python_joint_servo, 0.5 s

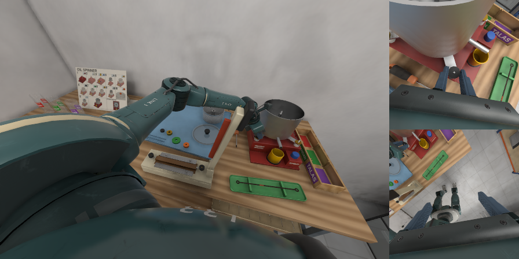R joints 157 35 -121 90 -39 105 -134, 370 -193 1387, 0 0 -100, 0 -100 0, 110. L joints 84 23 -105 61 -81 40 -10, 656 98 960, 38 -37 -85, -70 -71 0, 26. Torso joints 490. Base. Head 39 43. Camera 94 53 1423, 57 47 -68, 63 -77 0
right.servo_j([2.739, 0.606, -2.111, 1.565, -0.676, 1.826, -2.332])
right.gripper.move(0.110)
left.servo_j([1.466, 0.410, -1.839, 1.072, -1.419, 0.698, -0.167])
left.gripper.move(0.026)
torso.move(0.490)
base.move(0.000, 0.000, 0.000)
head.move(0.687, 0.747)

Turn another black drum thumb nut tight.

left.servo_j([1.464, 0.411, -1.835, 1.072, -1.415, 0.700, -0.180])
left.gripper.move(0.038)
head.move(0.688, 0.747)
